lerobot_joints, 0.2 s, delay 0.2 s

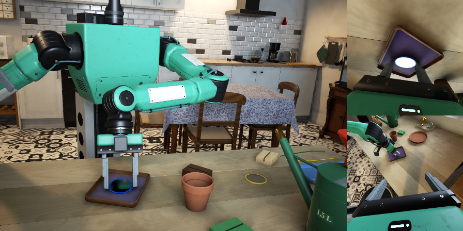R joints -31 46 78 136 -75 93 -19, 316 -473 228, 65 40 -65, 54 -84 3, 110. L joints 77 -9 -90 79 -124 79 -115, 563 -240 19, 36 -17 -92, 42 91 0, 59. Torso joints 608. Base. Camera 1143 -542 379, -76 60 -27, 61 79 5
{"right_j1.pos": -31.1, "right_j2.pos": 46.5, "right_j3.pos": 77.6, "right_j4.pos": 136.1, "right_j5.pos": -74.9, "right_j6.pos": 93.4, "right_j7.pos": -18.8, "right_grip.pos": 100, "left_j1.pos": 76.9, "left_j2.pos": -9.1, "left_j3.pos": -90.0, "left_j4.pos": 78.6, "left_j5.pos": -124.4, "left_j6.pos": 78.9, "left_j7.pos": -114.8, "left_grip.pos": 53, "t1.pos": 607.8, "forward.pos": 0.0, "left.pos": 0.0, "turn_left.pos": 0.0}

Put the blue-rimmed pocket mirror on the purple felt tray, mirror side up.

{"right_j1.pos": -31.1, "right_j2.pos": 46.5, "right_j3.pos": 77.6, "right_j4.pos": 136.1, "right_j5.pos": -74.9, "right_j6.pos": 93.4, "right_j7.pos": -18.8, "right_grip.pos": 100, "left_j1.pos": 76.9, "left_j2.pos": -9.3, "left_j3.pos": -90.0, "left_j4.pos": 78.4, "left_j5.pos": -124.3, "left_j6.pos": 79.0, "left_j7.pos": -114.9, "left_grip.pos": 66, "t1.pos": 607.8, "forward.pos": 0.1, "left.pos": -0.2, "turn_left.pos": 0.0}
